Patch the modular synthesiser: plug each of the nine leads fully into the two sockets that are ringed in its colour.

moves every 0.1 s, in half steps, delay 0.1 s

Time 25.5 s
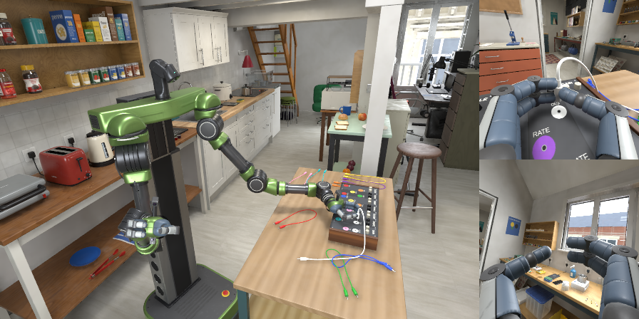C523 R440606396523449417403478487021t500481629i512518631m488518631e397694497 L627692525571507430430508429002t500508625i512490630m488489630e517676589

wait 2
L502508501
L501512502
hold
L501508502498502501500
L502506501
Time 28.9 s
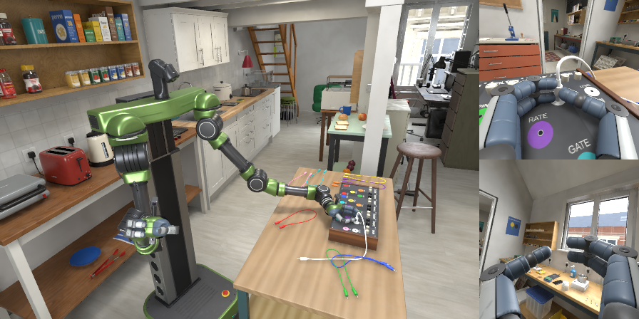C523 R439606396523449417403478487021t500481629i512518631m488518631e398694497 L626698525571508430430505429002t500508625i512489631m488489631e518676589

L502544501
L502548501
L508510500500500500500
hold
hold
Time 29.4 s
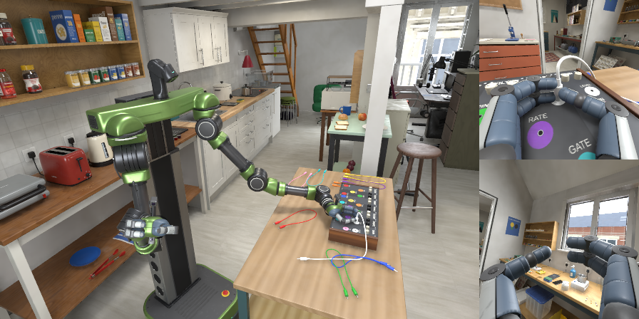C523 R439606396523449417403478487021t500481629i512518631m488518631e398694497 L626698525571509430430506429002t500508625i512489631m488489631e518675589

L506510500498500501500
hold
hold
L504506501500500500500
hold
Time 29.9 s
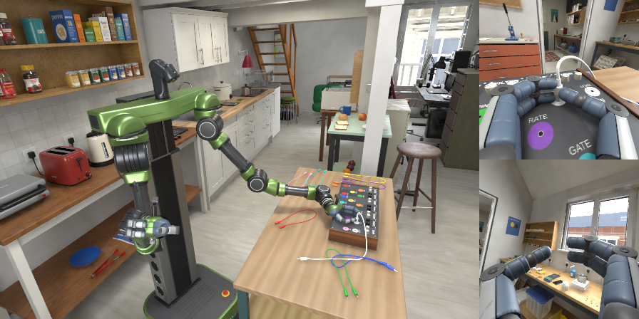C523 R440606396523449417403478487021t500481629i512518631m488518631e398694497 L626698525571509430430505429002t500508625i512489631m488489630e518676589

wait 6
Lm500519488
Lt500486490i500514490m500516490
Lt500497498i500504496m500505496
Lt500508503i500495499m500495499
L504506499t500512504i500492500m500492500
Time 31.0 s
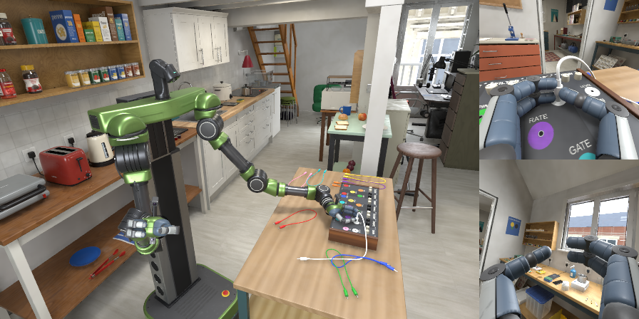C523 R440606396523449417403478487021t500481629i512518631m488518631e398694497 L626698525571509430430506429005t500510626i512488630m488488630e517676589

L504506499t500512504i500492501m500492501
Lt500507502i500495501m500495501
Lt500502500i500498500m500499500
Lt500499500
L492506515
L474504533
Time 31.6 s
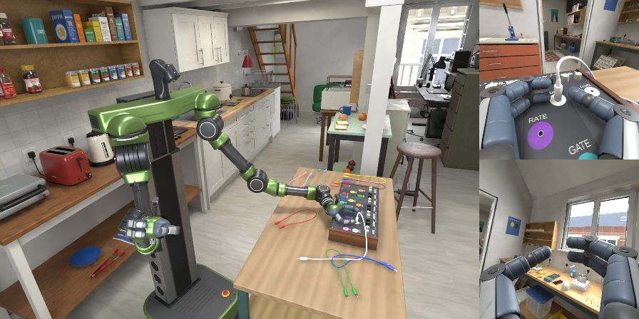C523 R440606396523449417403478487021t500481629i512518631m488518631e397694497 L626698525571509430430506429022t500520629i512481630m488481630e517677589

L458482550
L449448555
L459412545
L473386529
L489378514
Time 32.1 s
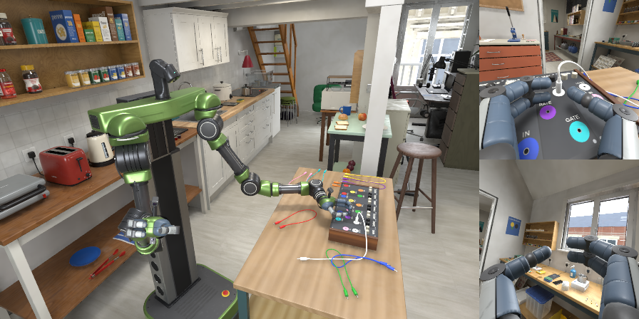C523 R440606396523449417403478487021t500481629i512518631m488518631e397694497 L618689534571509430430506429021t500520630i512481630m488481630e506684593

L499382504
L502412501
hold
L502482501
hold
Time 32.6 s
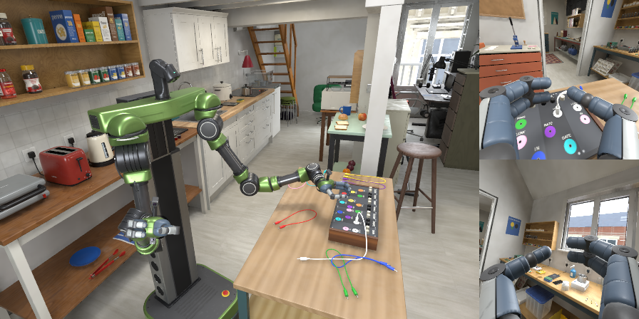C523 R440606396523449417403478487021t500481629i512518631m488518631e397694497 L616669535571509430430506429021t500520630i512481630m488481630e507683593

hold
hold
B501501498
B504508486
B508519469
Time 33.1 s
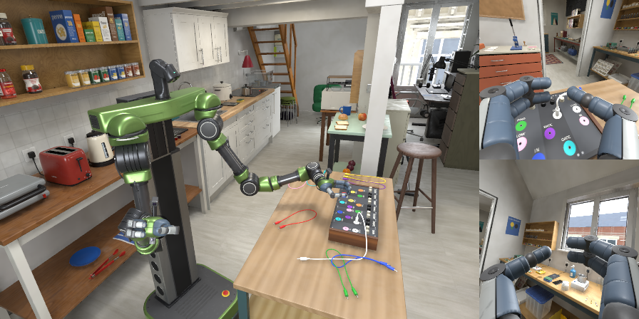C523 R438606396522449417403478488021t500481629i512518631m488518631e398694497 L617669533570508429429506430021t500520630i512481630m488481630e509683593

B513530452
B517535444
B518536443
B516530452
B510520467
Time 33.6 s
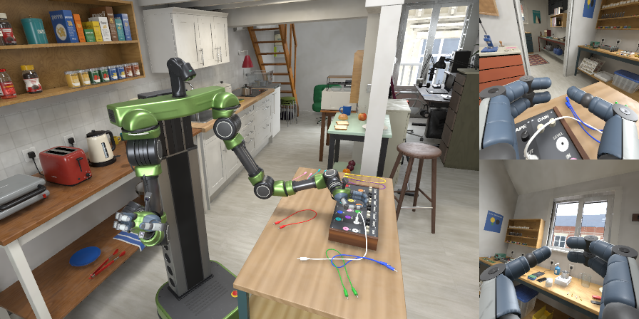C523 R426605402507449414403477506021t500481629i512518631m488518631e402694509 L626670503556509418417505444021t500520630i512481630m488481630e527684582

B504507485
hold
hold
hold
hold
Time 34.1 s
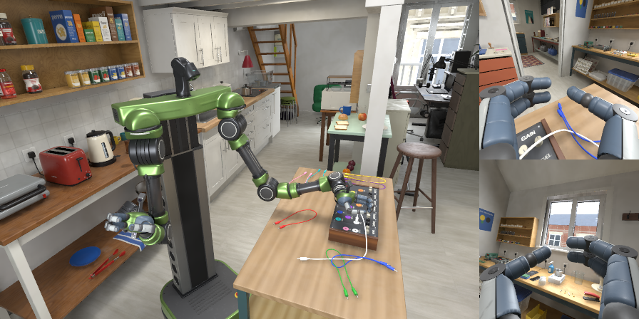C523 R420606402504449414403478509021t500481629i512518631m488518631e402694511 L624669498554509416416506447021t500520630i512481630m488481630e529684580

hold
hold
hold
hold
hold
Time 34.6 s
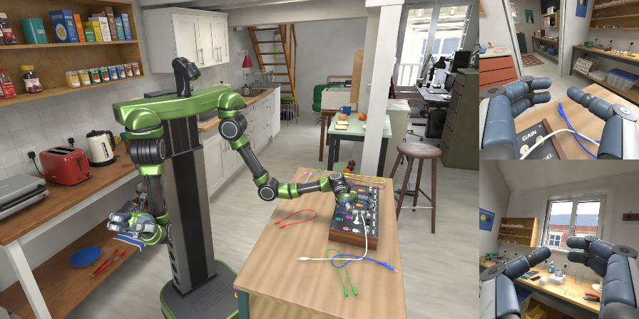C523 R421606402504449414403478509021t500481629i512518631m488518631e402694511 L625669498554509416416506447021t500520630i512481630m488481630e529684580

hold
L499500498501500497500
L499498487507502487500
L500494472511502475500
L500494456518504462500
L502494446520506454500
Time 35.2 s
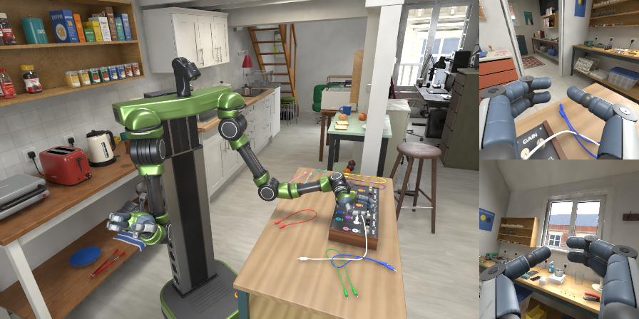C523 R421606402504449414403478509021t500481629i512518631m488518631e402694511 L625669495554508416416514448021t500520630i512481630m488481630e530683578

L499496441524508450500
L496498440524510450500
L490498441526512449500
L487500441524514450500
L483502441524516450500
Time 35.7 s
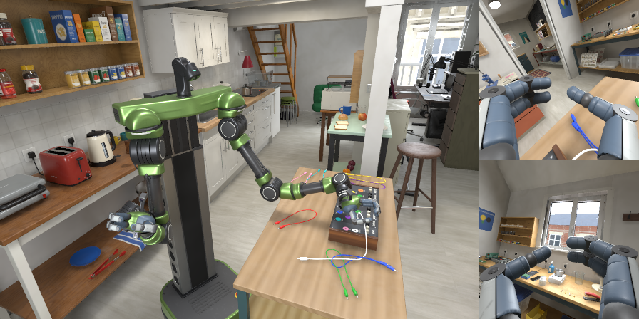C523 R422606402504449414403478509021t500481629i512518631m488518631e402694511 L624668483550503413424550458021t500520630i512481630m488481630e534680572

L481504442524518450500
L478506441524520450500
L476506442524520450500
L473510444524522452500
L471510445524522452500
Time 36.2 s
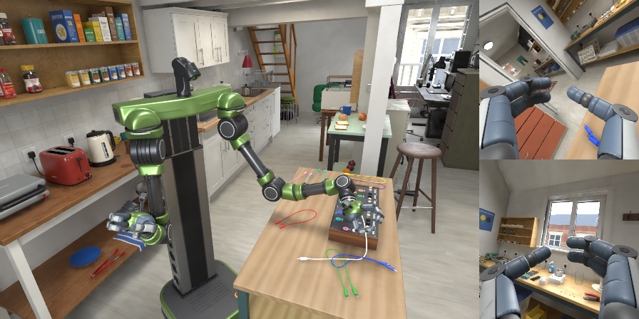C523 R421606402504449414403478509021t500481629i512518631m488518631e402694511 L620669471539502408444580478021t500520630i512481630m488481630e535677566

L471512448524524452500
L468516447524526452500
L467516450525526454500
L465518451525528454500
L466522455526528456500
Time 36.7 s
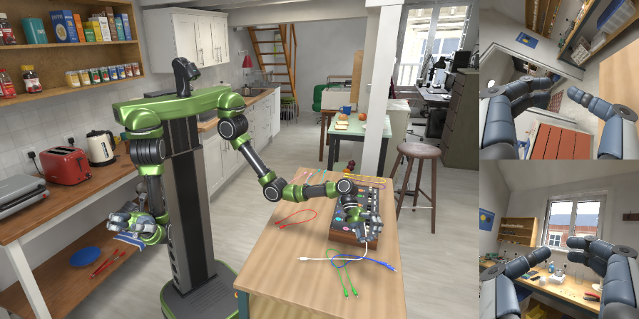C523 R421606402504449414403478509021t500481629i512518631m488518631e402694511 L614672460524507403472596500021t500520630i512481630m488481630e536674560

L464522456526530456500
L463524459526530456500
L462526462524532457500
L463526463525532458500
L462530466525532458500
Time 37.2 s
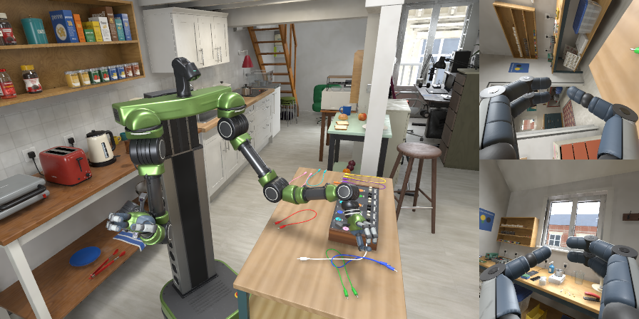C523 R421606402504450414403478509021t500481629i512518631m488518631e402694511 L607677451507519402505598520021t500520630i512481630m488481630e536671554

L464530470526532460500
L464532472526532460500
L466532476528534459500
L464534477528534459500
L468534479528536461500
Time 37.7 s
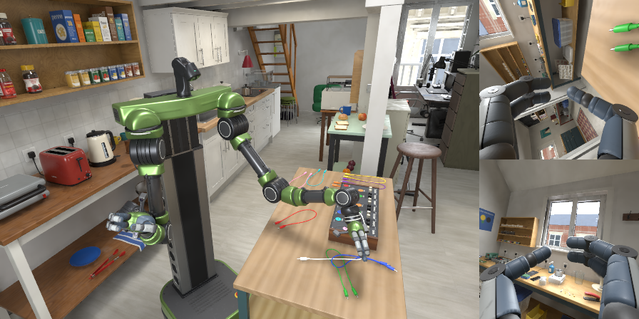C523 R421606402504450414403478509021t500481629i512518631m488518631e402694511 L599683445493537407538587532021t500520630i512481630m488481630e535668548

L469534481528536464500
L471532484528536464500
L471534489528536464500
L474532490529536463500
L474532491530536464500
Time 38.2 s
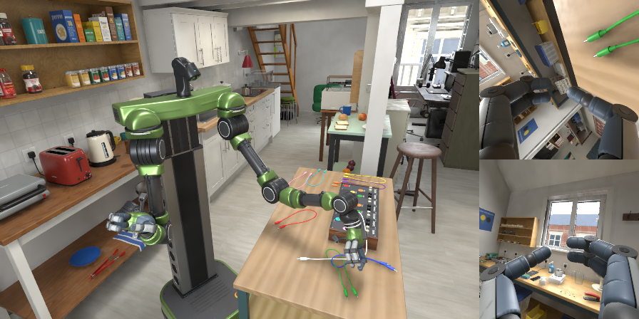C523 R421606402504450414403478509021t500481629i512518631m488518631e402694511 L593691441483558420567567534021t500520630i512481630m488481630e533665542

L476530495530536464500
L477530497531534466500
L481528499531536466500
L484526500531536466500
L485524502531536466500
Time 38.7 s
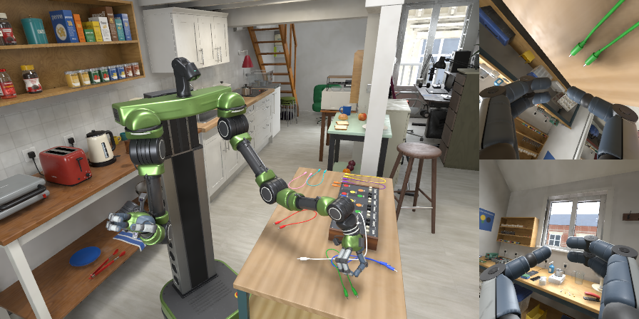C523 R421606402504450414403478509021t500481629i512518631m488518631e402694511 L588697440481578440588541526021t500520630i512481630m488481630e531662537

L486522503531536466500
L489520504532536468500
L490518503532534468500
L493520504534534467500
L494524506535534469500
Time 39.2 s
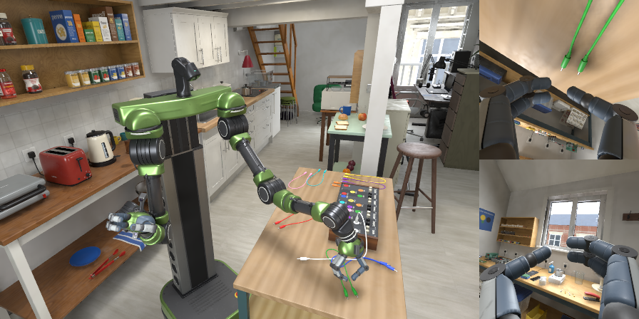C523 R421606402504450414403478509021t500481629i512518631m488518631e402694511 L586702441489592463598515508021t500520630i512481630m488481630e527659532

L495526507533532470500
L496528505531528473500
L497538504521520481500
L497544504514512488500
L500536504506506494500
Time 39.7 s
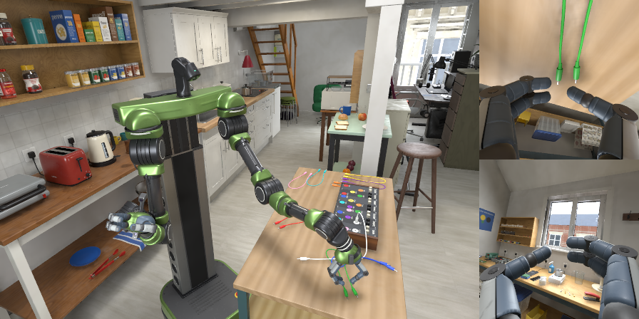C523 R421606402504450414403478509021t500481629i512518631m488518631e402694511 L586708442501599484599497490021t500520630i512481630m488481630e524657528

hold
L499508503
hold
hold
hold
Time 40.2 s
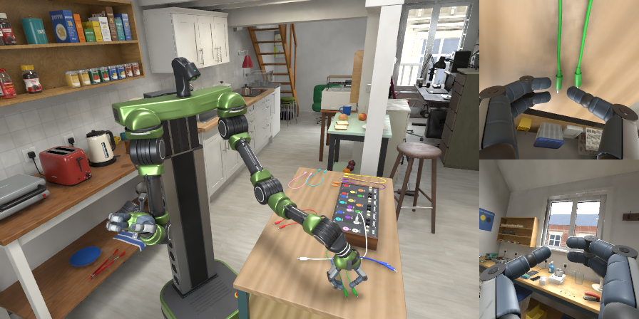C523 R421606402504450414403478509021t500481629i512518631m488518631e402694511 L586712443502599486599496488021t500520630i512481630m488481630e524657528

hold
hold
L497498504
L496496505
hold
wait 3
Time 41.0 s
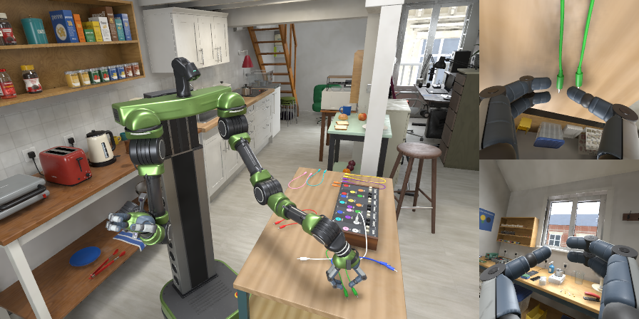C523 R421606402504450414403478509021t500481629i512518631m488518631e402694511 L585711443502599486599496488021t500520630i512481630m488481630e524658528

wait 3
L501502502
L503506501500498500500
L503510501500496500500
L504514500
L503516501499496498500
L503516501497496499500
L501516502
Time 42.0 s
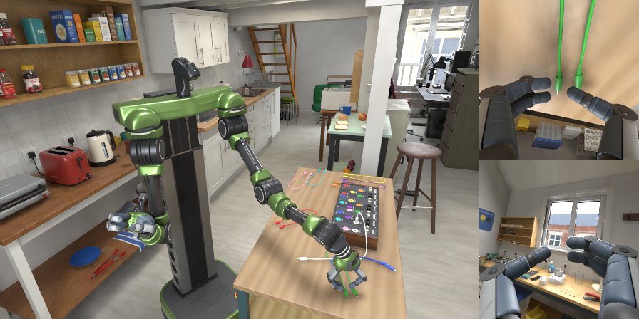C523 R421606402504450414403478509021t500481629i512518631m488518631e402694511 L586713442503599486599496490021t500520630i512481630m488481630e524657528

L501514502500496500500
L501514502
L501514502500498500500
L498516501
L499516503
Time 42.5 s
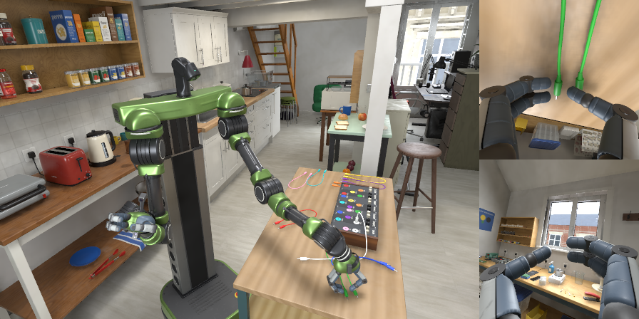C523 R421606402504450414403478509021t500481629i512518631m488518631e402694511 L586716442503599486600495492021t500520630i512481630m488481630e524656527

L499516503
L499514503
L499516503
L499500503
Li500500501
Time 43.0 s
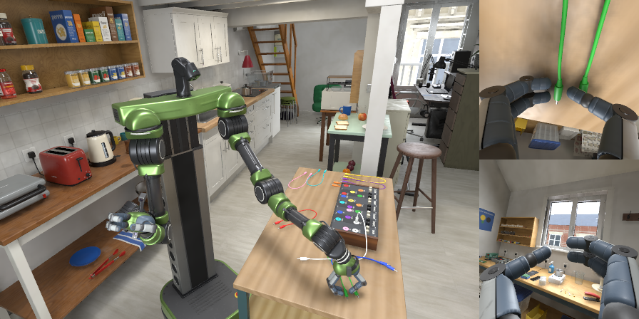C523 R421606402504449414403478509021t500481629i512518631m488518631e402694511 L586718442503599485600495492021t500519629i512481629m488481630e524656527

Li500500502
hold
hold
hold
hold
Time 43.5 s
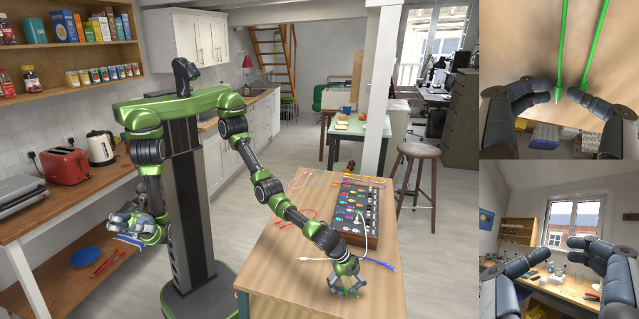C523 R421606402504450414403478509021t500481629i512518631m488518631e402694511 L586718442503599486600496492021t500519630i512482631m488481630e524656527

L499504503
L499506503
hold
L501506502i500499501
hold
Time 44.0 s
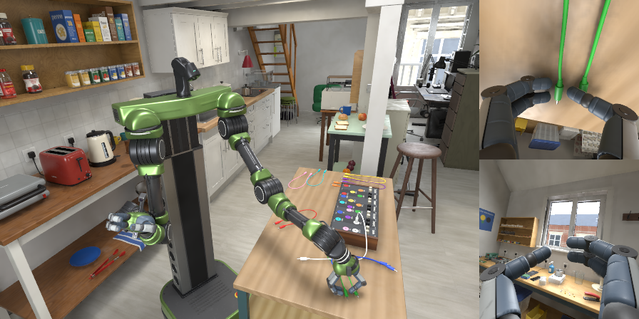C523 R421606402504449414403478509021t500481629i512518631m488518631e402694511 L586718442503599486600496492021t500519630i512482630m488481630e524656527

hold
hold
hold
Lt500495500i500504501m500505500
hold
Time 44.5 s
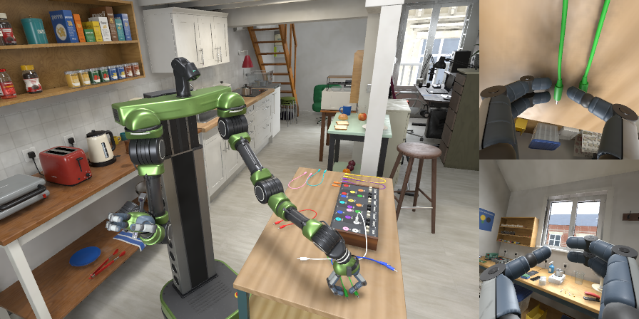C523 R421606402504450414403478509021t500481629i512518631m488518631e402694511 L586718442503599486600496492019t500518630i512482630m488482630e524656527

Lt500495500i500505500m500505500
Lt500495500i500504501m500505500
Lt500495500i500504501m500505500
Lt500495500i500504501m500505500
Lt500497498i500502499m500502499
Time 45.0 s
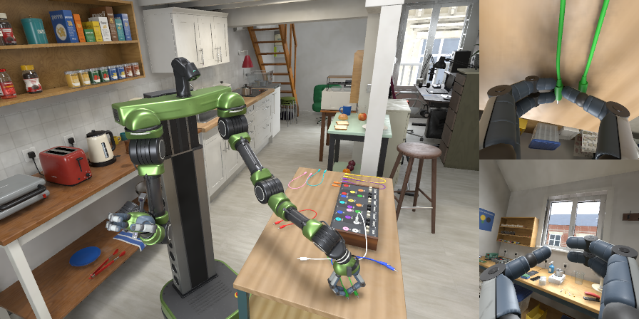C523 R421606402504449414403478509021t500481629i512518631m488518631e402694511 L586718442503599486600496492006t500512630i512488631m488489631e525656527

Lt500488491i500508495m500509494
Lt500481483i500515490m500515489
Lt500479482i500517489m500518488
L499500503
L499492503t500482486
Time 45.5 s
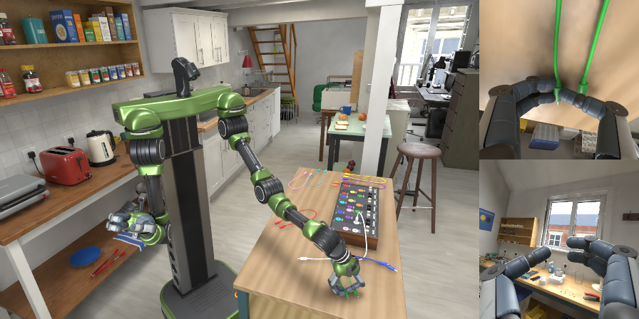C523 R421606402504450414403478509021t500481629i512518631m488518631e402694511 L586718442503599486600496492002t500508625i512488629m488489630e524656527

L499482503
L499472503
L499464503
L499460503
L501460502
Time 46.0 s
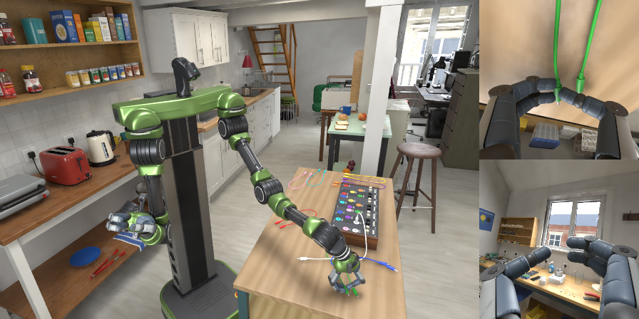C523 R421606402504449414403478509021t500481629i512518631m488518631e402694511 L586713442503599485600496492002t500508625i512488629m488489630e524657527

L499464503
L499472503
hold
hold
hold
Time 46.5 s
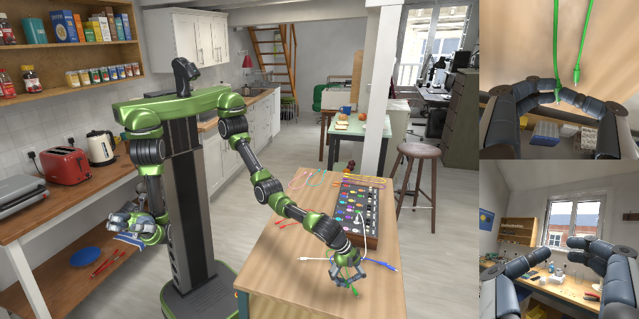C523 R421606402504450414403478509021t500481629i512518631m488518631e402694511 L586708443503599486600496492002t500508625i512488629m488489630e524657528

hold
L501470502
L500440500
L496400497
L494382497498500501500
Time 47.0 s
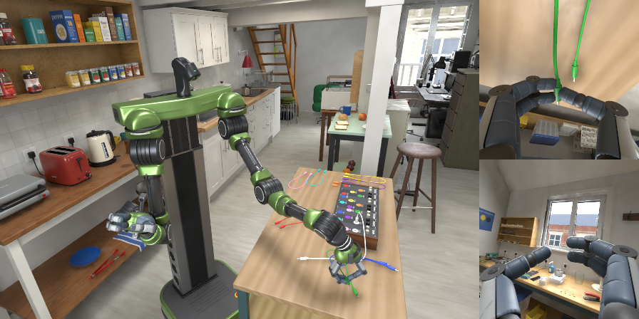C523 R421606402504450414403478509021t500481629i512518631m488518631e402694511 L586700442503599485600495492002t500508625i512488629m488489630e524656527

L494392497490494499500
L493418499478486498500
L494444501464476497500
L495454503454470501500
L496454505446462503500
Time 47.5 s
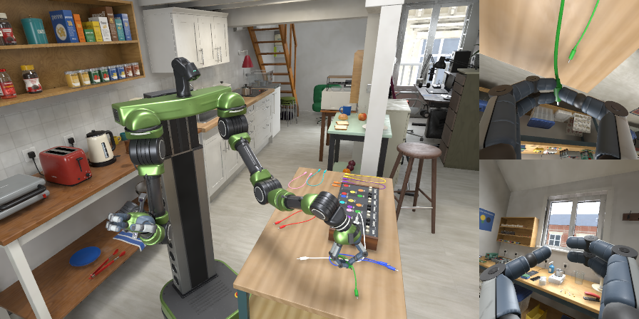C523 R421606402504450414403478509021t500481629i512518631m488518631e402694511 L585683441507595470600494504002t500508625i512488629m488489630e523659529

L496450505441458506500
L493446504439454509500
L493444504437454510500
L493442504436454513500
L494440506435454516500
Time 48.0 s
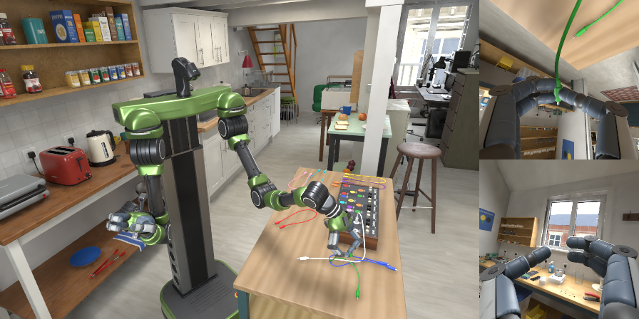C523 R421606402504449414403478509021t500481629i512518631m488518631e402694511 L584672440517575437594508534002t500508625i512488629m488489630e520668537

L494438506436454518500
L492438507437454519500
L491438505437456522500
L491436505437456522500
L491436505436458525500
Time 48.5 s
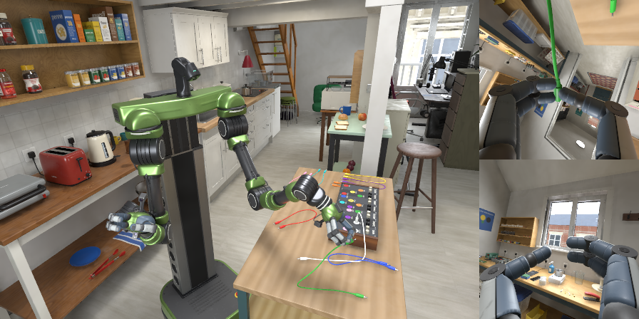C523 R421606402504449414403478509021t500481629i512518631m488518631e402694511 L583658441532546417576539551002t500508625i512488629m488489630e516674541

L492434507437458526500
L492434507437458526500
L492434507438458528500
L492432507438460528500
L492432507436460529500
